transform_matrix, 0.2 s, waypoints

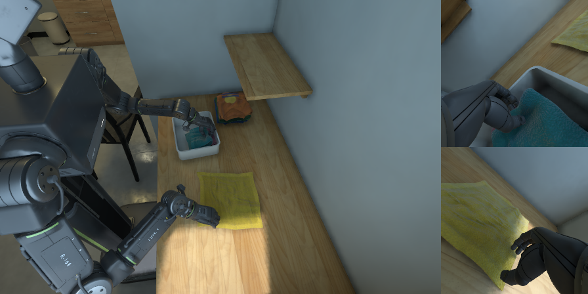R 417 -156 38, 0 0 -100, 99 -12 0, 40, tips 13 13 105, 18 66 105, 3 65 105, -10 66 102, -23 68 92. L 460 259 58, 6 0 -100, -100 -4 -6, 17, tips 13 -25 105, 18 -55 107, 3 -55 106, -12 -57 104, -26 -58 94. Base. Camera 417 -461 864, 9 62 -78, 99 -13 2
right matrix: 0.121 0.993 -0.002 0.417 0.993 -0.121 -0.004 -0.156 -0.004 -0.002 -1.000 0.038; gripper: 0.040; thumb: 0.013 0.013 0.105; index: 0.018 0.066 0.105; middle: 0.003 0.065 0.105; ring: -0.010 0.066 0.102; little: -0.023 0.068 0.092
left matrix: 0.038 -0.997 0.063 0.460 -0.999 -0.038 0.002 0.259 0.001 -0.063 -0.998 0.058; gripper: 0.017; thumb: 0.013 -0.025 0.105; index: 0.018 -0.055 0.107; middle: 0.003 -0.055 0.106; ring: -0.012 -0.057 0.104; little: -0.026 -0.058 0.094
base: 0.000 0.000 0.000

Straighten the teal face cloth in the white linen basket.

right matrix: 0.121 0.993 -0.002 0.417 0.993 -0.121 -0.005 -0.156 -0.005 -0.001 -1.000 0.038; index: 0.018 0.065 0.105; middle: 0.003 0.066 0.105; ring: -0.011 0.066 0.102; little: -0.023 0.068 0.091
left matrix: 0.037 -0.997 0.064 0.457 -0.999 -0.037 0.002 0.258 0.000 -0.064 -0.998 0.057; gripper: 0.047; thumb: 0.012 -0.008 0.104; index: 0.018 -0.069 0.104; middle: 0.003 -0.069 0.104; ring: -0.010 -0.065 0.103; little: -0.024 -0.067 0.092
